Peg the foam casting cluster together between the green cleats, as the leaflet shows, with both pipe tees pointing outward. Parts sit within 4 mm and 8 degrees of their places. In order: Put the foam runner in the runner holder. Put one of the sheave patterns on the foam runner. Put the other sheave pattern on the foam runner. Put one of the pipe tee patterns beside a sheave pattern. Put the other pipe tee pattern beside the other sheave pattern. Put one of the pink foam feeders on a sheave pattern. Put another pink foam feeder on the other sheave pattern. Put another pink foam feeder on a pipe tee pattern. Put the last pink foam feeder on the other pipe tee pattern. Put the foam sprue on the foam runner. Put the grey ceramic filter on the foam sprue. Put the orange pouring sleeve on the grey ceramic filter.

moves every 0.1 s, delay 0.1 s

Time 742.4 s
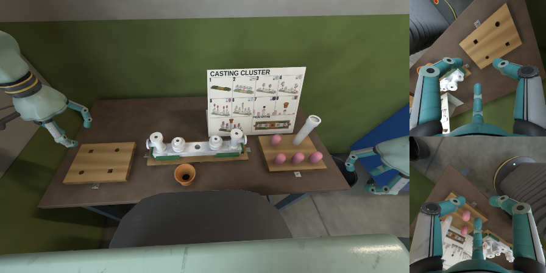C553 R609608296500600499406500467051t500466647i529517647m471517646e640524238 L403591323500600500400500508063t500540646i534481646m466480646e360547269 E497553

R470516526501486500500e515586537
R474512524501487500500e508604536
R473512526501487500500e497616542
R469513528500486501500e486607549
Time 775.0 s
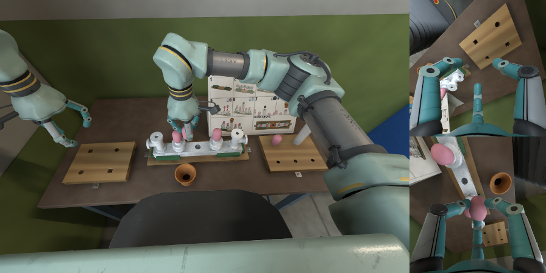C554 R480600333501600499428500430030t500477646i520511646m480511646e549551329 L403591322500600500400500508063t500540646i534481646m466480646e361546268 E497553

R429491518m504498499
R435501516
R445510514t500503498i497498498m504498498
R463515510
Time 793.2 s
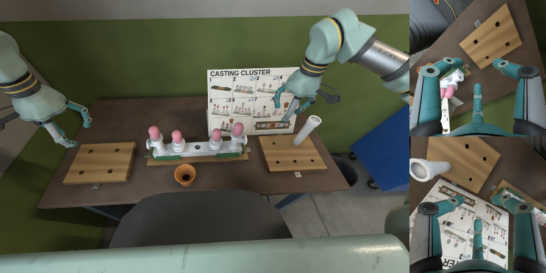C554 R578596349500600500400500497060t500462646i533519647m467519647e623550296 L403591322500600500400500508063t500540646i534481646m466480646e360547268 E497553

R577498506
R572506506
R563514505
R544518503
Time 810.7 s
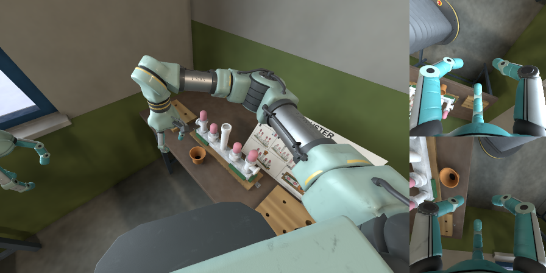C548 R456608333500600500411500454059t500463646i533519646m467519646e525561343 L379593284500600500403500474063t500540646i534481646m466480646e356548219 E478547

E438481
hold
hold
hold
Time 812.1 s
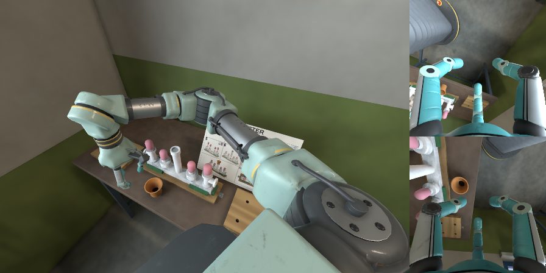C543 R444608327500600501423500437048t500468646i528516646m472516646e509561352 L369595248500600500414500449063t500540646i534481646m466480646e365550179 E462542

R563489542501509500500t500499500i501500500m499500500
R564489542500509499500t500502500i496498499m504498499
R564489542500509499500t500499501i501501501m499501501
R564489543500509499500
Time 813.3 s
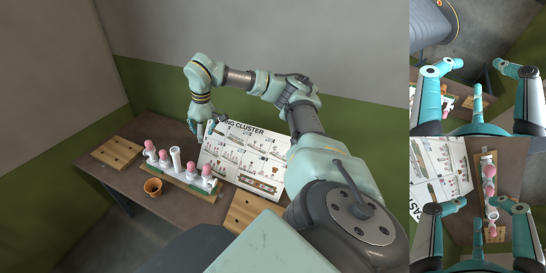C543 R503599366501600502407501462048t500468647i528516647m472516647e571554352 L369595248500600500414500449063t500540646i534481646m466480646e365550179 E462542

R568494536501509500500
R569495534501508499500
R569496533501508499500
R569496532501507499500
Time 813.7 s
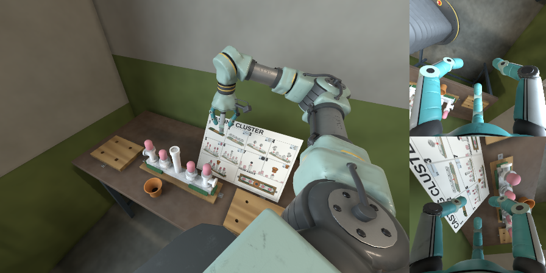C543 R524598377501600503404502471048t500468647i528516647m472516647e585553345 L368595248500600500414500449063t500540646i534481646m466480646e364550179 E462542

R570497531501507500500
R570498530501507500500
R571499529501507500500
R571500528501507499500
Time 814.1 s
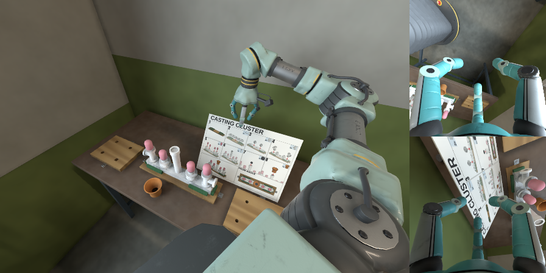C543 R545597387501600503402502479048t500468647i528516647m472516647e596553338 L368595248500600500414500449063t500540646i534481646m466480646e364550179 E462542

R572501527501506499500
R572502525501506499500
R572502524501506499500
R568502522502506499500
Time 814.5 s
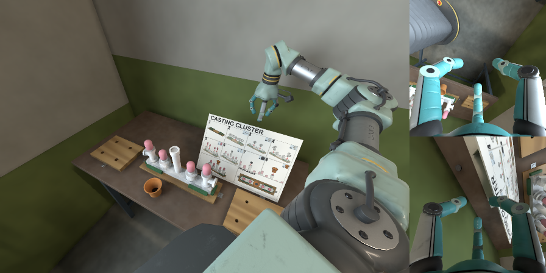C543 R568598395502600503401502485048t500468647i528516647m472516647e601553333 L368595248500600500414500449063t500540646i534481646m466480646e364550179 E462542

R562502520502506500500
R548501515
R533500509501503500500
R519499505
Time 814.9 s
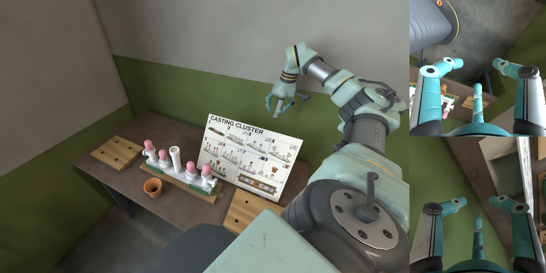C543 R584599401501600504400502490048t500468647i528516647m472516647e603554332 L368595248500600500414500449063t500540646i534481646m466480646e364550179 E462542

R510499502
R505498501500501499500
R503498500
hold
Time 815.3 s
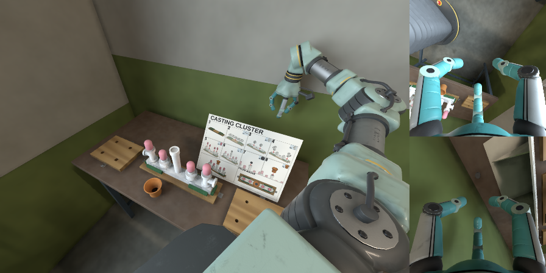C543 R587599402502600504400502491048t500468647i528516647m472516647e603554332 L368595248500600500414500449063t500540646i534481646m466480646e364550179 E462542

hold
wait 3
R499498497
R498498497
hold
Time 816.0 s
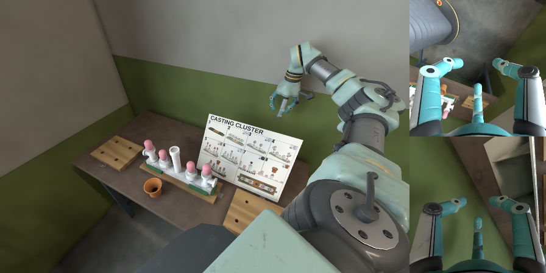C543 R587599402502600504400503492048t500468647i528516647m472516647e602554332 L368595248500600500414500449063t500540646i534481646m466480646e364550179 E462542

hold
hold
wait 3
Re500495500
Re500495500
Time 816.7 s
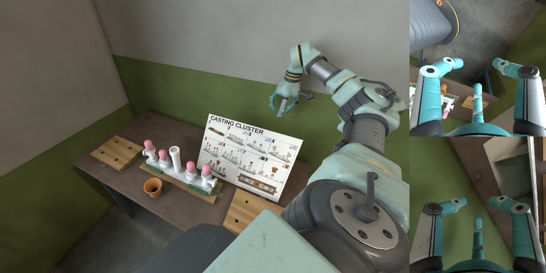C543 R587599402502600504400503492048t500468647i528516647m472516647e602554332 L368595248500600500414500449063t500540646i534481646m466480646e364550179 E462542

hold
Re500496500
Re500496500
Re500496500
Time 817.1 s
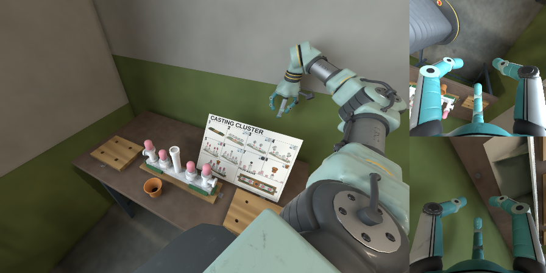C543 R587599402502600504400503492048t500468647i528516647m472516647e603553332 L368595248500600500414500449063t500540646i534481646m466480646e364550179 E462542

Re500496500
Re500496500
Re500495500
Re500495500
Re500495500
Re500495500
Re500495500
Re500495500
Re500495500
Re500495500
Re500495500
Re500495500
Re500495500
Re500495500
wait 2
R501505498
R502513498501500500500
R505527497
R507539498502500500500
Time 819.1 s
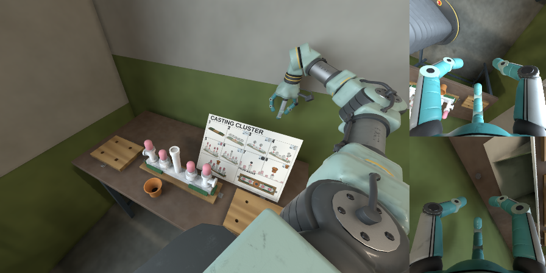C543 R587603402503600505400503492048t500468647i528516647m472516647e603554331 L368595248500600500414500449063t500540646i534481646m466480646e364550179 E462542

R508549498
R507554498502500500500
R506553498
R504551498
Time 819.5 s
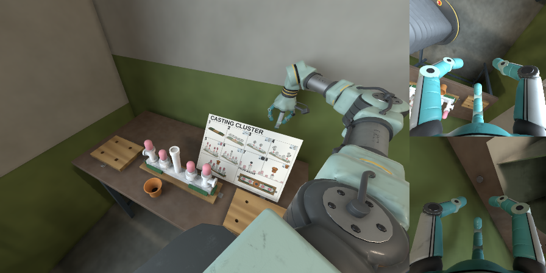C543 R590619402503600506400503491048t500468647i528516647m472516647e605556330 L368595248500600500414500449063t500540646i534481646m466480646e364550179 E462542

R503549498
R501548498
R501548498
R500547498
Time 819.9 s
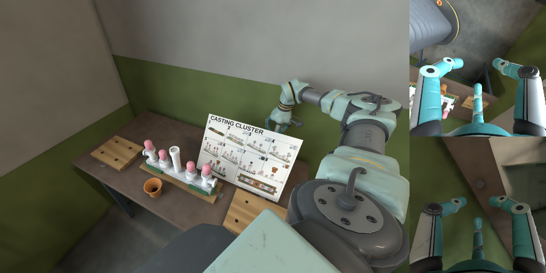C543 R590635402503600506400503492048t500468647i528516647m472516647e604559331 L368595248500600500414500449063t500540646i534481646m466480646e364550179 E462542

R500548498
R500547499
R501547499
R500545499
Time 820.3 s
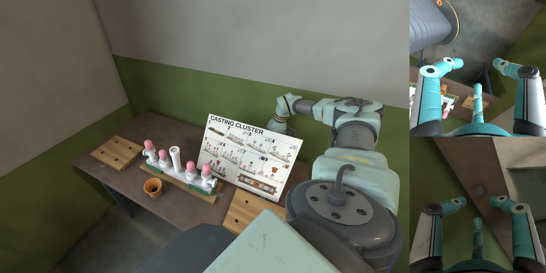C543 R590649402503600506400503492048t500468647i528516647m472516647e601562333 L368595248500600500414500449063t500540646i534481646m466480646e364550179 E462542

R500537498
R500526498
R500516498
R500509499
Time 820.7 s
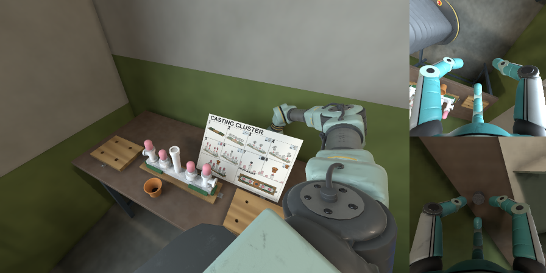C543 R590661402503600506400503492048t500468647i528516647m472516647e597568336 L368595248500600500414500449063t500540646i534481646m466480646e364550179 E462542

R500504499
hold
hold
hold
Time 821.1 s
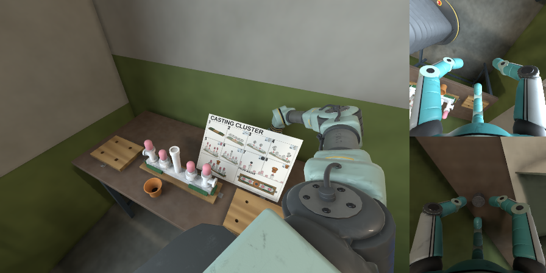C543 R590662402503600507400503492048t500468647i528516647m472516647e596569337 L368595248500600500414500449063t500540646i534481646m466480646e364550179 E462542

R500502498
R500507498
R500513499
R500518499t500505500i496498500m504497500
R500518500t500511500i495497500m505497500
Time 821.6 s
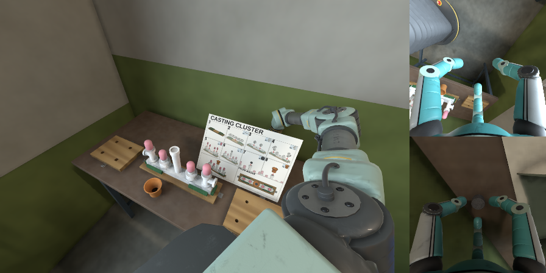C543 R590666402503600507400503492047t500469647i527516647m473516647e594571337 L368595248500600500414500449063t500540646i534481646m466480646e364550179 E462542

R500515499t500506500m505497500
Rt500506500i495497500m505497500
R500504499i495497500m505497500
R500500499t500504499i496498499m504498499
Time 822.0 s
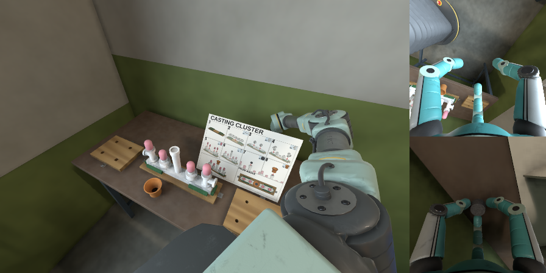C543 R591670402503600507400503492031t500478647i521512647m479512647e592574338 L368595248500600500414500449063t500540646i534481646m466480646e364550179 E462542

Rt500507497i492496496m508495496
Rt500501500i499499500m501500500
Rt500499500
hold
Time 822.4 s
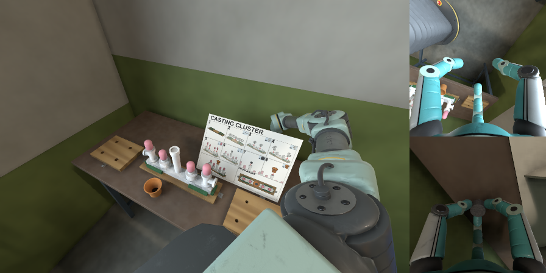C543 R591670402503600507400503492028t500479647i520511647m481511647e592574338 L368595248500600500414500449063t500540646i534481646m466480646e364550179 E462542

Ri499499500
Rm502499499
Rt500504499i494497498m506497498
Rt500507498i491495496m509495496
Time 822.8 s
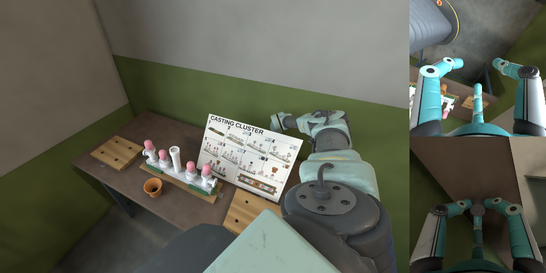C543 R591670402503600507400503492028t500478646i519511647m481511647e592574338 L368595248500600500414500449063t500540646i534481646m466480646e364550179 E462542

Rt500505498i493496497m507496497
Rt500505498i492496496m508495496
Rt500505498
hold
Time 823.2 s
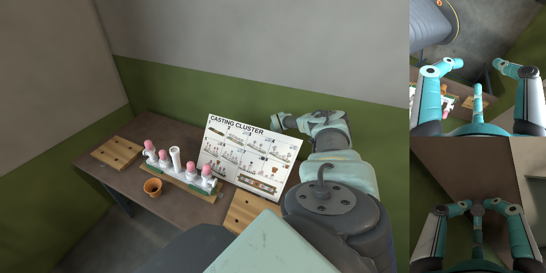C543 R591670402503600507400503492026t500479646i518510646m482510646e592574338 L368595248500600500414500449063t500540646i534481646m466480646e364550179 E462542

Rt500506498
Ri492496497m509496497
Rm509496496
Rt500506497i491496496m509495496
R500497498i491495496
